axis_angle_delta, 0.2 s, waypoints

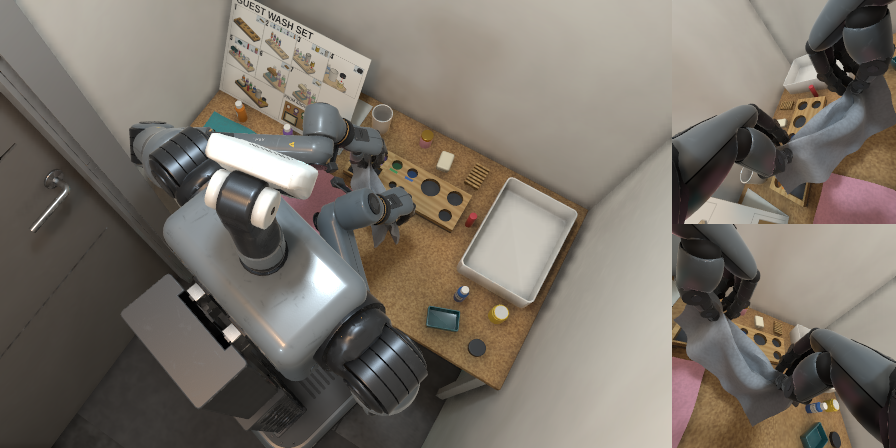R 385 24 209, 0 0 -100, 98 -20 0, 2, tips 16 43 121, 25 61 125, 6 62 127, -13 55 122. L 437 156 206, -1 0 -100, -85 53 1, 2, tips 20 -46 119, 25 -65 126, 6 -65 124, -14 -59 122. Base. Camera -42 -244 1408, 25 26 -93, 73 -69 0

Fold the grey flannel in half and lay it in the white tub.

right position: -0.2 1.5 0.5; rotation: -0.01 0.00 -1.00 4.5; gripper: 0.0; thumb: 0.5 2.5 -1.2; index: -0.2 -2.1 -0.9; middle: 0.0 -1.5 -0.7; ring: 0.0 -0.3 -0.1
left position: 0.9 1.3 0.5; rotation: -0.03 -0.04 -1.00 4.8; gripper: 0.0; thumb: 0.1 -2.1 -1.1; index: -0.2 2.5 -0.9; middle: 0.0 0.6 -0.3; ring: 0.0 0.0 -0.1
